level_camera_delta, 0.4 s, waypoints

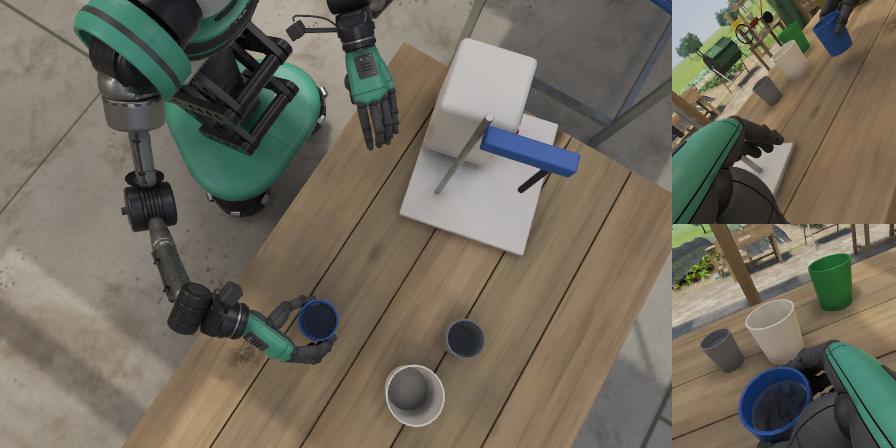R -36 845 19, 73 57 38, 45 1 -89, 58, tips 15 11 124, 20 85 125, 4 84 125, -13 82 122, -28 81 109. L 47 841 394, 8 96 -28, -28 29 92, 96, tips 15 12 123, 21 -106 124, 4 -106 125, -13 -107 122, -28 -104 102. Camera 945, -1 98 22, 100 1 0

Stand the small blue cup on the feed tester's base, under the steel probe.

R640500587500475499486t500520497i501487499m500495499r500497500 L500500500
